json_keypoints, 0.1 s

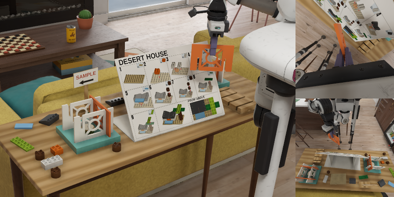R 617 -85 298, 1 1 -100, 80 -60 0, 5. Camera -570 1079 933, 72 -53 -45, -58 -81 4
{"arm": {"points": [616.4, -85.9, 417.7, 607.0, -77.6, 297.7, 627.3, -92.8, 297.8]}}

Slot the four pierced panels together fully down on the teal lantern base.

{"arm": {"points": [620.0, -29.8, 426.1, 613.4, -22.6, 306.1, 628.4, -36.3, 306.1]}}
